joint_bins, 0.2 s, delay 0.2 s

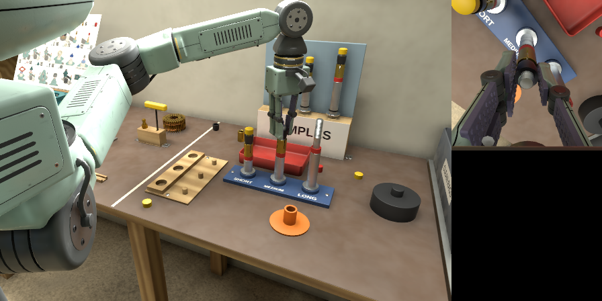R joints -30 105 79 86 76 102 70, 754 -140 926, 0 0 -100, 77 -63 0, 22. Torso joints 572. Base. Camera 66 -329 1236, 79 39 -47, 44 -90 -1

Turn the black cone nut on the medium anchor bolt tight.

127 129 129 128 127 127 219 0 127 128 128 128
